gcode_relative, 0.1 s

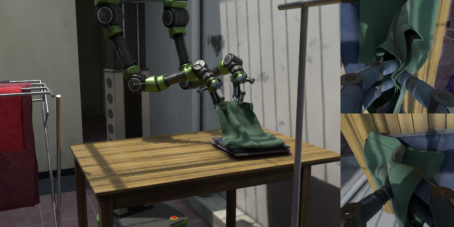R 622 64 1010, 45 9 -89, -82 42 -38, 0, tips 0 -8 147, 12 7 148, -12 7 148. L 652 153 1028, 28 -23 -93, 85 -39 35, 0, tips 0 6 146, 12 -8 148, -12 -9 147. Base. Camera 1918 -1272 1328, -77 61 -18, 62 78 -1

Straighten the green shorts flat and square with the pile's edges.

T1 G91 G1 X-0.1 Y1.4 Z-2.0 A-0.3 B-0.4 C0.0 S0.0
T2 G91 G1 X-1.4 Y1.2 Z-1.1 A-0.1 B-0.6 C-0.1 S0.0
